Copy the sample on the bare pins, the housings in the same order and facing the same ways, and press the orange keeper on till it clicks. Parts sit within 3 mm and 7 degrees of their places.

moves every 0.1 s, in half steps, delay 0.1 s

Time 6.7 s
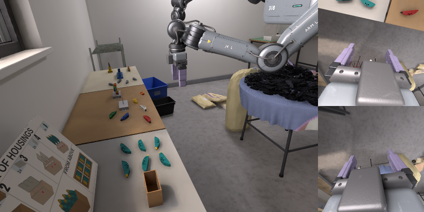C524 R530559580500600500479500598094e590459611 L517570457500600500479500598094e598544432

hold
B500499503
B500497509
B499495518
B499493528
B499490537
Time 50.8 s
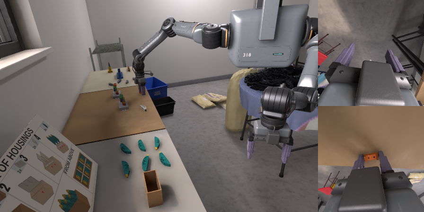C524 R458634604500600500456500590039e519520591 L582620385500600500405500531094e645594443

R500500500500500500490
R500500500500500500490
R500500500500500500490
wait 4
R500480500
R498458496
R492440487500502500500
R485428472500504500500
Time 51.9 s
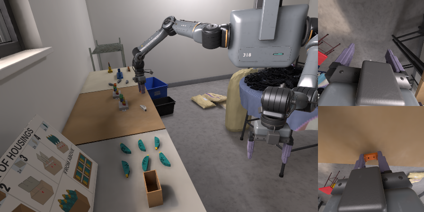C524 R458631604500600500456500590039e520517591 L582620385500600500405500531094e645594443

R475428453500506500500
R464438437500508500500
R457452425500512500500
R455466419500514500500
R454476413498516499500
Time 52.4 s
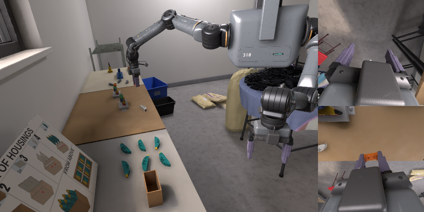C524 R450611590499600501463499593039e518508587 L582620385500600500405500531094e645594443

R452484412498516499500
R450490412500514500500
R451494413500512500500
R455500419500510500500
R461504428500506500500
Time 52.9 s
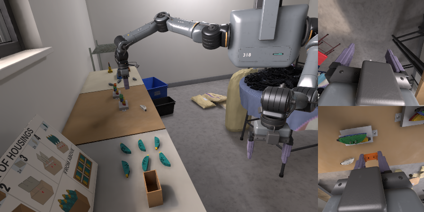C524 R437607566500600500476500597039e505511577 L582620385500600500405500531094e645594443

R473512451500504500500
R486518475
R494512491
hold
hold
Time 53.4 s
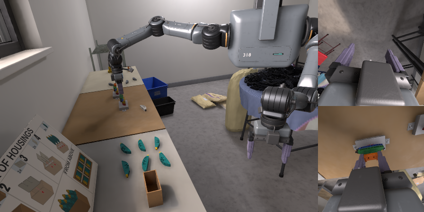C524 R430610554500600500480500598039e498516569 L582620385500600500405500531094e645594443

hold
R500502500
R502506501
R502508501
R499508502
R500508500
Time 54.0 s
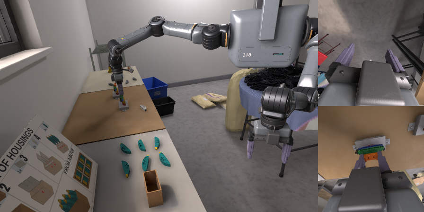C524 R430611554500600500480500598039e498516569 L582620385500600500405500531094e645594443

R500508500
R500508500
hold
hold
hold
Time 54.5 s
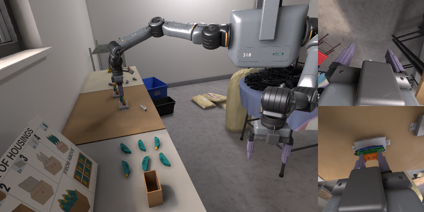C524 R430613554500600500480500598039e498517569 L582620385500600500405500531094e645594443

R500504500
R500510500
R500512500
R500516500
R500522500
R500526500
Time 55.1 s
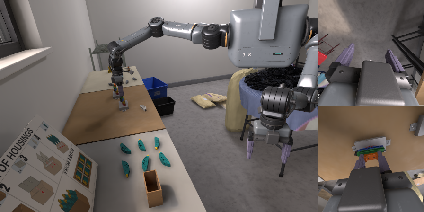C524 R430613554500600500480500598039e498517569 L582620385500600500405500531094e645594443

R500528500
R500526500
hold
hold
R500518500
R500510500
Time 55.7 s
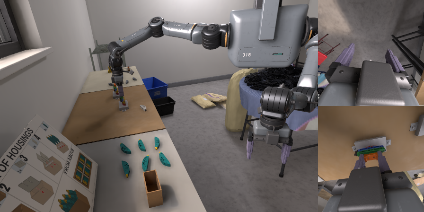C524 R430614554500600500480500598039e498517569 L582620385500600500405500531094e645594443

R500502500
R500498500
R499496502
hold
hold
hold
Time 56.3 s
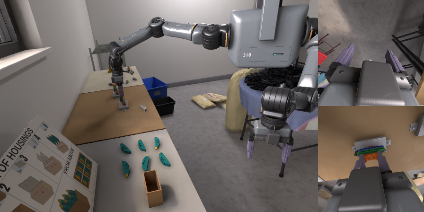C524 R430614554500600500480500598039e498517569 L582620385500600500405500531094e645594442

R499500502
hold
hold
hold
R500500500500500500518
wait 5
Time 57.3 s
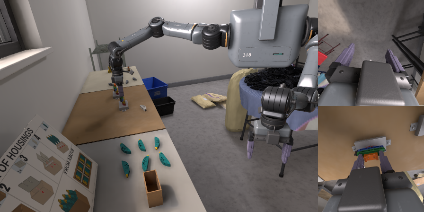C524 R430614554500600500480500598054e498517569 L582620385500600500405500531094e645594443

R500500500
hold
R500492500500500500520
R500472500
R503448500502500501500
R507426500e515458506
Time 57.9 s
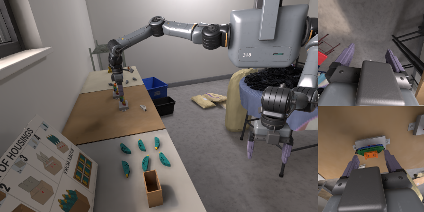C524 R430611554500600500480500598077e498516569 L582620385500600500405500531094e645594443

R518416498e525432503
R537422492e535432513
R547436489e540440516
R541456490e533452512
R529474494
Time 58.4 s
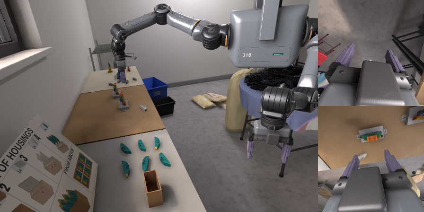C524 R439589552499600501480499598077e507500572 L582620385500600500405500531094e645595442

hold
hold
R500500500
R500500500
hold
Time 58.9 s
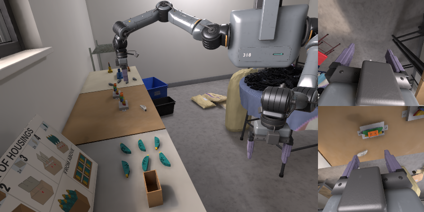C524 R441587552499600500480499598077e510496574 L582620385500600500405500531094e645594443

hold
hold
hold
hold
hold
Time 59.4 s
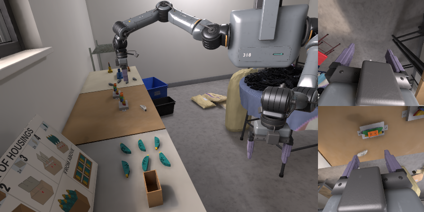C524 R441587552500600500480500598077e510496573 L582620385500600500405500531094e645594443

done
